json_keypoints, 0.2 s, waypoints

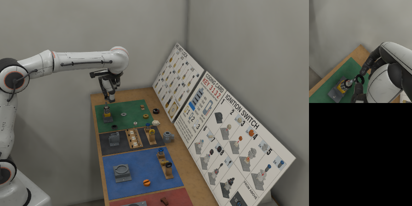R 624 9 107, 3 3 -100, 39 92 4, 11, tips 24 42 154, 25 88 157, 9 62 97, -14 58 86, -30 57 78. Base. Camera -207 -997 800, 66 57 -49, 64 -76 -1
{"arm": {"points": [619.9, 5.5, 227.0, 617.7, -5.2, 106.5, 629.9, 23.6, 107.8], "thumb": [24.0, 42.1, 154.3], "index": [25.0, 87.5, 156.6], "middle": [9.3, 62.0, 97.3], "ring": [-13.9, 57.9, 86.4], "little": [-30.5, 57.1, 78.2]}, "base": [0.0, 0.0, 0.000]}

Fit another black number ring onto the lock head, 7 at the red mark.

{"arm": {"points": [619.1, 4.8, 226.0, 615.2, -4.2, 105.6, 625.8, 21.4, 106.6], "thumb": [24.3, 44.5, 153.4], "index": [25.4, 84.9, 155.6], "middle": [9.3, 62.0, 97.7], "ring": [-14.0, 58.1, 86.0], "little": [-29.8, 57.1, 78.6]}, "base": [-0.1, 0.0, 0.000]}
